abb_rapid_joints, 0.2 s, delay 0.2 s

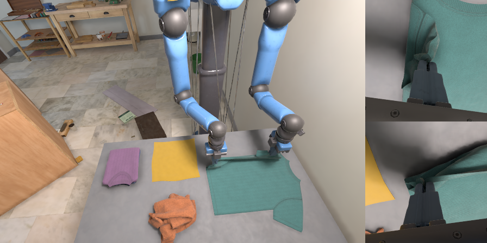R joints -24 0 105 -2 -100 23, 421 -74 868, 9 0 -100, 0 100 0, 3. L joints 0 0 110 0 -111 -90, 421 213 897, -3 0 -100, 100 -1 -3, 2. Torso joints 747. Base. Camera 847 -215 1643, -68 0 -73, 7 100 -6
T_ROB_R: MoveAbsJ [-23.7,-0.5,104.9,-1.9,-99.8,23.5], vmax, fine, tool0;
T_ROB_R: g_MoveTo 3.3;
T_ROB_L: MoveAbsJ [-0.5,-0.3,110.1,0.1,-111.3,-89.9], vmax, fine, tool0;
T_ROB_L: g_MoveTo 2.4;
Set_torso [746.6];
Set_base [0.0,0.0,0.0];

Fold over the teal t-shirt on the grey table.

T_ROB_R: MoveAbsJ [-19.7,9.8,91.1,2.6,-106.8,20.5], vmax, fine, tool0;
T_ROB_R: g_MoveTo 5.1;
T_ROB_L: MoveAbsJ [-0.4,8.6,96.2,0.1,-110.3,-90.0], vmax, fine, tool0;
T_ROB_L: g_MoveTo 4.6;
Set_base [0.1,0.1,0.0];
